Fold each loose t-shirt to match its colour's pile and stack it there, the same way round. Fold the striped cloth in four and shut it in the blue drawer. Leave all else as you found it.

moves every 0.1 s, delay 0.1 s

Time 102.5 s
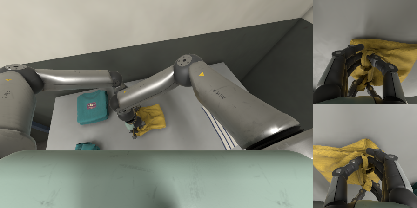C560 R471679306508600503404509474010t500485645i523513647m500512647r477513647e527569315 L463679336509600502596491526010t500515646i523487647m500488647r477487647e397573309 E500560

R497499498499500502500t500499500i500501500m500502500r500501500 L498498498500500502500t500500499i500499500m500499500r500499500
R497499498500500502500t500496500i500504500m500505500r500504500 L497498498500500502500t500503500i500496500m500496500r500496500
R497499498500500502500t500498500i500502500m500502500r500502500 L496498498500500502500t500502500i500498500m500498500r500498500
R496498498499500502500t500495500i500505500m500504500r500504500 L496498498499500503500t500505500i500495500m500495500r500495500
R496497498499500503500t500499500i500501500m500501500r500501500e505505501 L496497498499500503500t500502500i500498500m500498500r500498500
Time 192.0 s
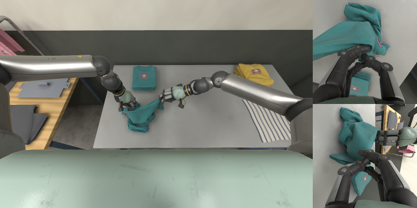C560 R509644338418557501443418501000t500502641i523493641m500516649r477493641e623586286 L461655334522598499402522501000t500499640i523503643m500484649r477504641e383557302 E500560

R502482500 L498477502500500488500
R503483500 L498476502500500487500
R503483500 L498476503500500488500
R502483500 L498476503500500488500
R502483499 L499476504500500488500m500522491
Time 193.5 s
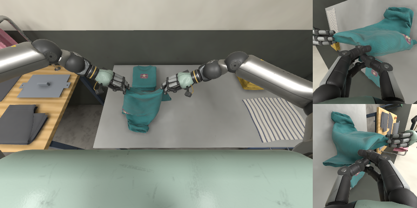C560 R512622340418557501443418501000t500502641i523493641m500516649r477493641e627577286 L461622340570571499429570501000t500498640i523506641m500484649r477504641e365553280 E500560

hold
hold
hold
L501499498
L502499498
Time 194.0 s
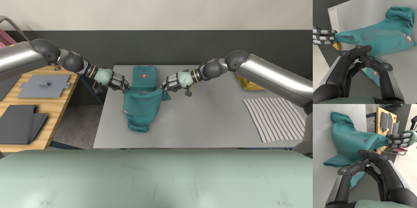C560 R512621340418557501443418501000t500502641i523493641m500516649r477493641e627576286 L461621340571571499429571501000t500498640i523506641m500484649r477504641e365553280 E500560

hold
hold
hold
hold
hold
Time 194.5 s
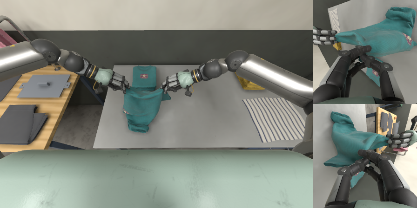C560 R512621340418557501443418501000t500502641i523493641m500516649r477493641e627576286 L461621340571571499429571501000t500498640i523506641m500484649r477504641e365553280 E500560

hold
hold
hold
hold
hold
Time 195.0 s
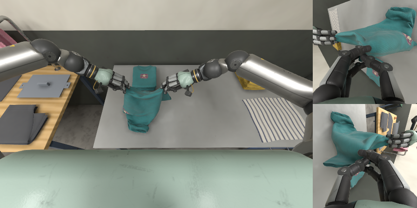C560 R512621340418557501443418501000t500502641i523493641m500516649r477493641e627576286 L461621340571571499429571501000t500498640i523506641m500484649r477504641e365553280 E500560

hold
hold
hold
hold
hold
hold
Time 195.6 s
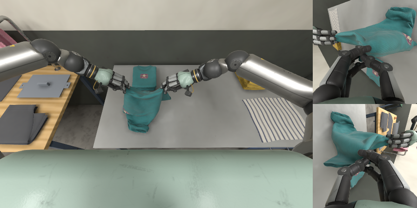C560 R512621340418557501443418501000t500502641i523493641m500516649r477493641e627576286 L461621340571571499429571501000t500498640i523506641m500484649r477504641e365553280 E500560

hold
hold
hold
hold
hold
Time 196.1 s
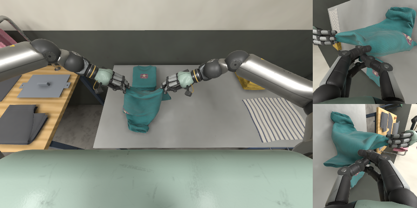C560 R512621340418557501443418501000t500502641i523493641m500516649r477493641e627576286 L461621340571571499429571501000t500498640i523506641m500484649r477504641e365553280 E500560

hold
hold
hold
hold
hold
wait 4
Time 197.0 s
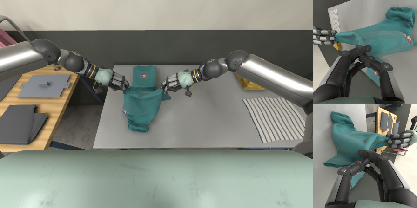C560 R512621340418557501443418501000t500502641i523493641m500516649r477493641e627576286 L461621340571571499429571501000t500498640i523506641m500484649r477504641e365553280 E500560

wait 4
R501497498 L500496499
R501490498e499491501 L500490499e501492502
R500482499e499482502 L500482499e502483503
R500476499e499478502 L500477498e501479502
R500474498e499478502 L500474498e501478502
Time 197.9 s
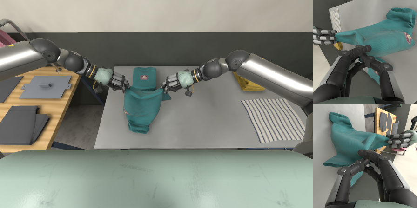C560 R512620340418557501443418501000t500502641i523493641m500516649r477493641e627576286 L461620340571571499429571501000t500498640i523506641m500484649r477504641e365553280 E500560

R501475499e499478502 L500475499e501478502
R501479499e499480502 L501478499e502480503
R500481499e498482501 L501481499e502482503
R500480499e498481502 L500480499e501480503
R500479499e499480502 L500479498e501479502
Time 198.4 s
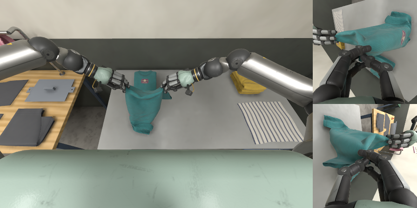C560 R512620339418557501443418501000t500502641i523493641m500516649r477493641e627576286 L461620340571571499429571501000t500498640i523506641m500484649r477504641e365553280 E500560

R500480498e499481501 L500480498e501481502
R501485498e498483501 L500485498e502482503
R501492499e498489501 L500492499e501488503
L501498499
hold
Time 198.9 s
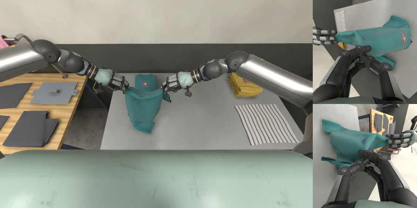C560 R512622340418557501443418501000t500502641i523493641m500516649r477493641e627577286 L461622340571571499429571501000t500498640i523506641m500484649r477504641e365554280 E500560

hold
hold
hold
hold
hold
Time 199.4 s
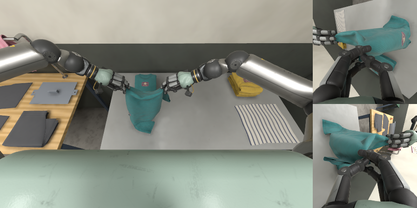C560 R512621340418557501443418501000t500502641i523493641m500516649r477493641e627576286 L461621340571571499429571501000t500498640i523506641m500484649r477504641e365554280 E500560

hold
hold
hold
hold
hold
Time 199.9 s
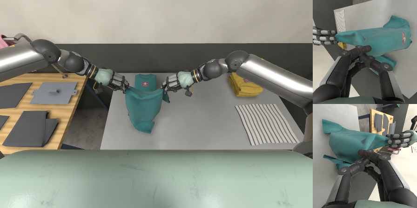C560 R512621340418557501443418501000t500502641i523493641m500516649r477493641e627576286 L461621340571571499429571501000t500498640i523506641m500484649r477504641e365554280 E500560

R502493500 L501493501500500499500
R503487502 L502487503500500497500
R504484504500500501500 L503483504500500497500
R505482504 L504482504500500497500
R506479505500500501500 L505480505500500496500
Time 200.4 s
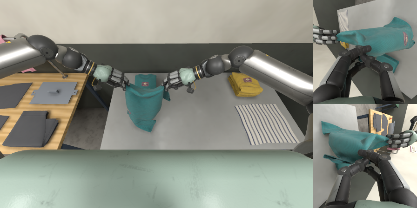C560 R514615341417556501444417501000t500502641i523493641m500516649r477493641e628574286 L462615342574568499432574501000t500498640i523506641m500484649r477504641e365553280 E500560

R507478505500500501500 L505479505500500496500
R507478506500500502500 L505478506500500496500
R508476507 L506476507500500495500
R509476507500500501500 L506475508501500495500
R509474508 L507474508501500495500
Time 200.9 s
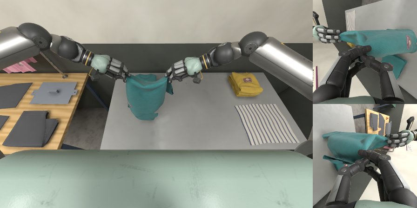C560 R518603345416554501446416501000t500502641i523493641m500516649r477493641e628569286 L465603346579561499439579501000t500498640i523506641m500484649r477504641e366551281 E500560

R508474508501500502500 L507475508500500495500
R509474508 L508475508500500495500
R510474508500500502500 L508475508500500496500
R510475508500500502500 L508474508500500496500e506491508
R509476508500500502500 L508476508500500496500e506491508
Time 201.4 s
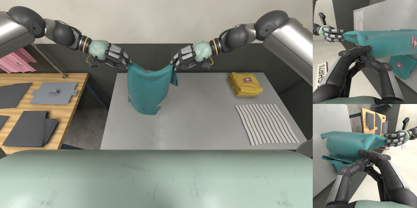C560 R523589351414552502448414501000t500502641i523493641m500516649r477493641e629565287 L469589352584554499446584500000t500498640i523506641m500484649r477504641e368549284 E500560

R509476508500500502500 L508476508500500496500e507495509
R509478507500500502500 L508478508500500497500
R509479508500500502500 L508479507501500497500
R508482507500500502500 L507482506500500497500
R507483506 L507483506500500497500
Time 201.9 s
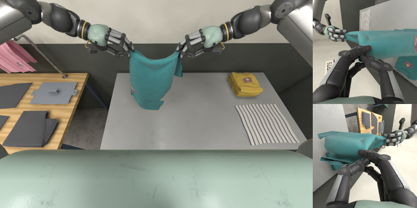C560 R527578355412548501452412501000t500502641i523493641m500516649r477493641e628561289 L474578356587549498451587501000t500498640i523506641m500484649r477504641e371546288 E500560

R507485505500500501500 L506484505
R506487503 L505487504500500498500
R503492501500500501500 L503492501
L501497499
hold
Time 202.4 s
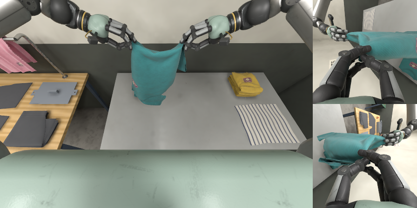C560 R530573358412547501453412501000t500502641i523493641m500516649r477493641e628558289 L476572358588547498453588500000t500498640i523506641m500484649r477504641e372545290 E500560

R500499498
hold
hold
hold
hold
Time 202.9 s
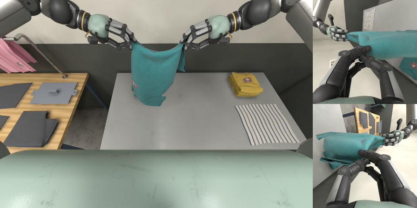C560 R530573358412547501453412501000t500502641i523493641m500516649r477493641e628559289 L476573359588547498453588501000t500498640i523506641m500484649r477504641e372545290 E500560

hold
hold
hold
hold
hold
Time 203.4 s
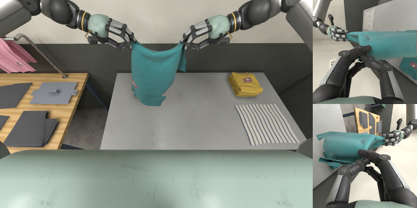C560 R530573358412547501453412501000t500502641i523493641m500516649r477493641e628559289 L476573359588547498453588501000t500498640i523506641m500484649r477504641e372545290 E500560

hold
hold
hold
hold
hold
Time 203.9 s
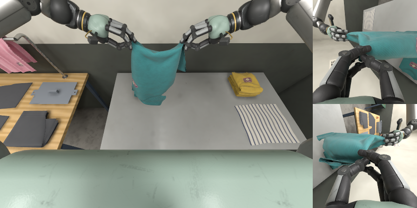C560 R530573358412547501453412501000t500502641i523493641m500516649r477493641e628559289 L476573359588547498453588501000t500498640i523506641m500484649r477504641e372545290 E500560

hold
hold
hold
hold
hold
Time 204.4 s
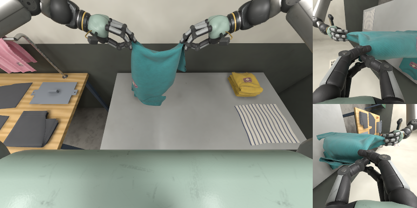C560 R530573358412547501453412501000t500502641i523493641m500516649r477493641e628559289 L476573359588547498453588501000t500498640i523506641m500484649r477504641e372545290 E500560

hold
hold
hold
hold
hold
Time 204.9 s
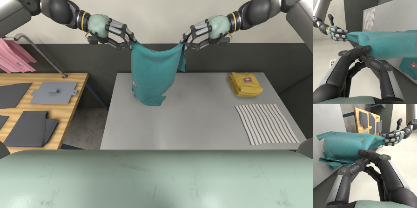C560 R530573358412547501453412501000t500502641i523493641m500516649r477493641e628559289 L476573359588547498453588501000t500498640i523506641m500484649r477504641e372545290 E500560

hold
hold
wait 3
B500495500
B501486500
B502475499
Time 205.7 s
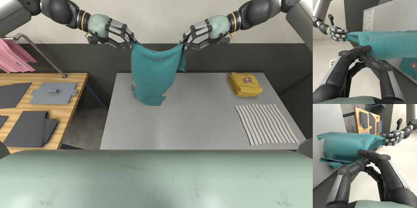C560 R530572358412547501453412501000t500502641i523493641m500516649r477493641e630559289 L476573359588547498453589501000t500498640i523506641m500484649r477504641e374545290 E500560

B502464499
B503454499
R507500499 B504447498
Re498497503 B504441498
B504438498
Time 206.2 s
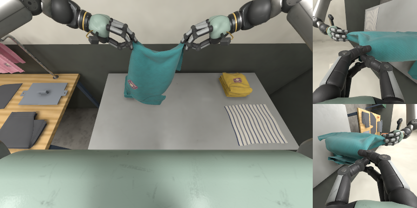C560 R530573358412547501453412501000t500502641i523493641m500516649r477493641e628558289 L477572358588547498453588501000t500498640i523506641m500484649r477504641e372545290 E500560

B504438498
B504440498
B503443498
B503448499
B503456499
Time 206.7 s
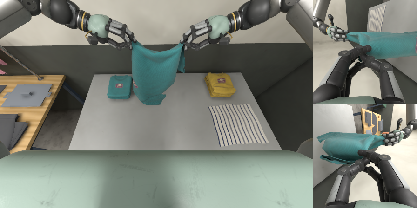C560 R530573358412547501453412501000t500502641i523493641m500516649r477493641e627558289 L476573358588547498453588500000t500498640i523506641m500484649r477504641e371546290 E500560

B503465499
B502475499
B501487499
hold
hold
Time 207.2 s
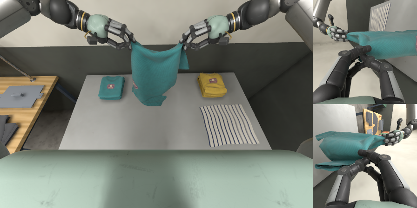C560 R529573358412547501453412501000t500502641i523493641m500516649r477493641e626558289 L475573358588547498453588500000t500498640i523506641m500484649r477504641e370546289 E500560

hold
hold
hold
hold
hold
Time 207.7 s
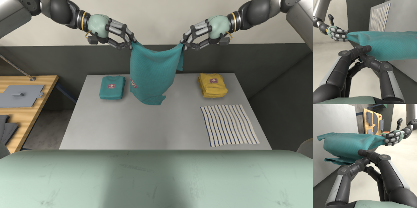C560 R530573358412547501453412501000t500502641i523493641m500516649r477493641e628558289 L476573359588547498453588501000t500498640i523506641m500484649r477504641e372546290 E500560

hold
hold
hold
hold
hold
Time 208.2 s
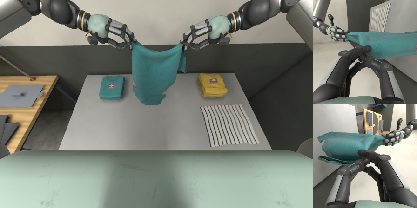C560 R530573358412547501453412501000t500502641i523493641m500516649r477493641e628558289 L476573359588547498453588501000t500498640i523506641m500484649r477504641e372546290 E500560

hold
hold
hold
hold
R505499498 L506499498
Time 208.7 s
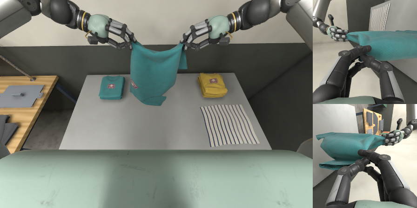C560 R530573358412547501453412501000t500502641i523493641m500516649r477493641e628558289 L476573359588547498453588501000t500498640i523506641m500484649r477504641e372546290 E500560

R510499498 L512499498
R513499498 L515499497
R514500498500499500500 L516499497
R514500498 L516500497
R513499498 L516500498500499500500
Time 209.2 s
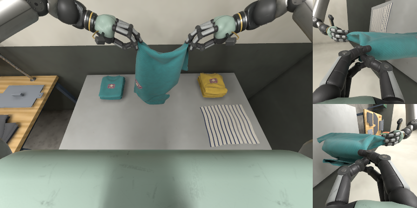C560 R536573357412547501453412501000t500502641i523493641m500516649r477493641e630557287 L484573358588547498453588501000t500498640i523506641m500484649r477504641e375546293 E500560

R514498498 L517499498
R515499497 L518498498
R515499497500499500500 L519499497
R516499498 L520500498
R517500499 L520499498
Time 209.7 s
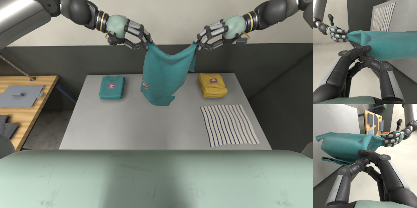C560 R545573357412547500453412500000t500502641i523493641m500516649r477493641e632555284 L494573357588547499453588500000t500498640i523506641m500484649r477504641e379547298 E500560

R519502498 L521499498501499500500
R521504498 L522499498e512497511
R521506498 L522499497
R520508498 L524499498
R517509498e501494497 L527501498
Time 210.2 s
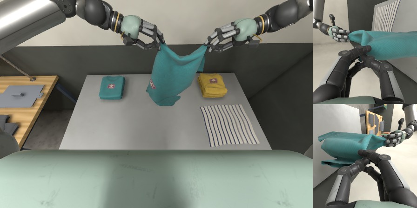C560 R556576357412547500453412500000t500502641i523493641m500516649r477493641e633554281 L506573357588547500453588500000t500498640i523506641m500484649r477504641e385546304 E500560

R511511499 L529502499
R504512499 L530503499
R496516498 L530504499
R490519498 L530505499
R487520498 L527506499
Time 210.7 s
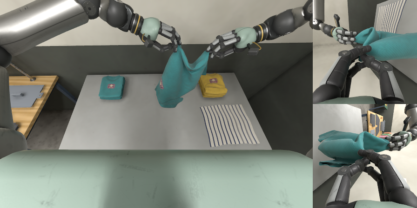C560 R558584357412547500453412500000t500502641i523493641m500516649r477493641e634555279 L523575357588547500453588500000t500498640i523506641m500484649r477504641e396548312 E500560

R484519498 L522507499e517503511
R483517498501500499500 L513509498e512501506
R482515498 L505512498
R481513498500500498500 L496519498
R480512498 L491524498
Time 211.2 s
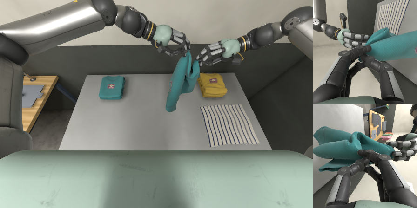C560 R549594357412548500452412500000t500502641i523493641m500516649r477493641e633560281 L530582357588547500453588500000t500498640i523506641m500484649r477504641e401551315 E500560

R478511499500500498500 L488526498
R478510499 L486524499
R478509498500501499500 L483521499500500501500
R477510498500501498500 L480517498500500502500
R477510498 L477514498500500502500
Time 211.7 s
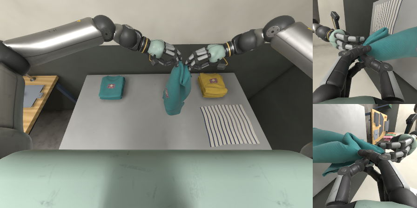C560 R538600357414551500449414501000t500502641i523493641m500516649r477493641e630564285 L522595357587548500452587500000t500498640i523506641m500484649r477504641e396556311 E500560

R478510498501500499500 L475514498500500502500
R479511498501500498500 L474514498500500502500e487498492
R480511498500500498500e491504511 L473513498500500502500e487498491
R481511499 L474512498500500502500
R482512499500500499500 L476513498500500502500
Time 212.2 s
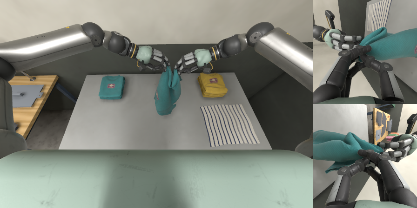C560 R527607357415553500447415500000t500502641i523493641m500516649r477493641e626567289 L509603357586552500448586500000t500498640i523506641m500484649r477504641e388557306 E500560

R483515498 L477515498
R484513498 L479515499500500501500
R485513498501500499500 L481516498500500501500
R486513499 L482515498500500501500
R486513498500500499500 L483515498500500501500
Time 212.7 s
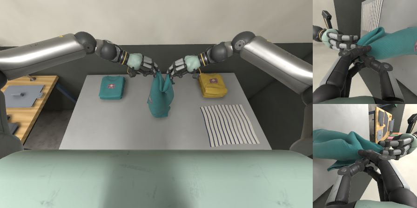C560 R518615357416554500446416500000t500502641i523493641m500516649r477493641e622572293 L498612357585553500447585500000t500498640i523506641m500484649r477504641e383559301 E500560

R486513498 L483516499500500502500
R486512499500501499500 L484515499
R488513499 L485514498
R489513498 L486514498500500501500
R489512498501500499500 L487514498
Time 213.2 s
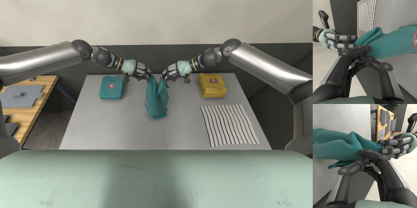C560 R511622357417556500444417500000t500502641i523493641m500516649r477493641e618576296 L489620357583555500445583500000t500498640i523506641m500484649r477504641e380562298 E500560

R490511498 L488514499500500501500
R490511499500500499500 L488514499
R491512499 L489513498500500501500e500500501
R491511498 L489513498
R492510498 L490512499
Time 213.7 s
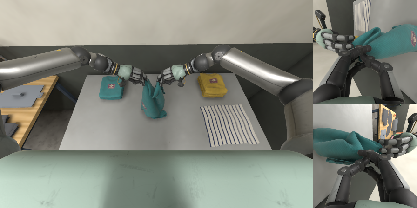C560 R506629357418557500443418500000t500502641i523493641m500516649r477493641e614579298 L483628357583556500444583500000t500498640i523506641m500484649r477504641e378563296 E500560

R493509499500500499500 L491511498500500501500
R493509499 L492510498
R494508498 L493510499
R497505498 L496506499
hold
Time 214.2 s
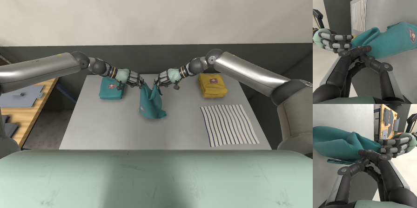C560 R502634357418557500443418500000t500502641i523493641m500516649r477493641e612581300 L479634357582557500443582500000t500498640i523506641m500484649r477504641e378565295 E500560

hold
hold
hold
hold
hold
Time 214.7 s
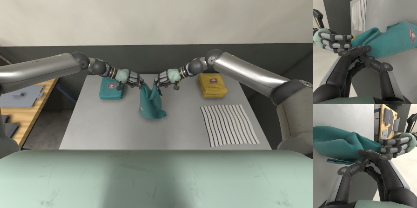C560 R502634357418557500443418500000t500502641i523493641m500516649r477493641e612581300 L479634357582557500443582500000t500498640i523506641m500484649r477504641e378565296 E500560

hold
hold
hold
hold
hold
